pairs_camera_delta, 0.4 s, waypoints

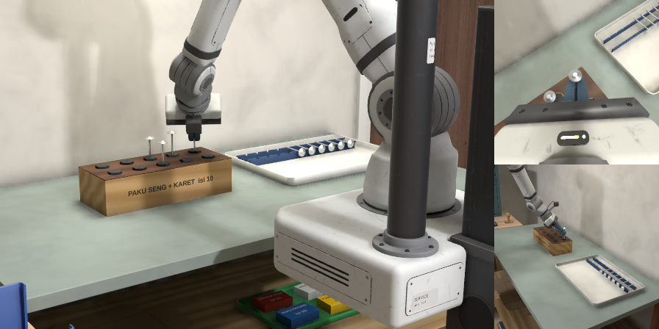R -112 -64 1750, -4 49 87, 100 -2 6, 2. Base. Camera 506, 0 -97 -26

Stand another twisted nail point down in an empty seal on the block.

position x=-4 y=+1 z=-3 rotation rx=-0.6 ry=-0.4 rz=+0.4 grip=-2 | base forward=+0 left=+0 turn_left=+0.0
